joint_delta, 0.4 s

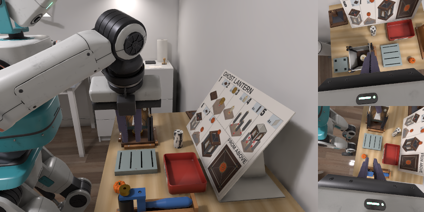R joints 100 82 -77 105 -63 98 -53, 386 -348 204, 5 39 -92, 99 -13 0, 18. L joints 100 1 -85 101 -105 94 92, 430 -84 153, 43 -6 -90, -13 -99 0, 2. Torso joints 291. Camera 353 -786 469, 21 89 -40, 97 -23 0

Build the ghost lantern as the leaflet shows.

L454499447515444464526498
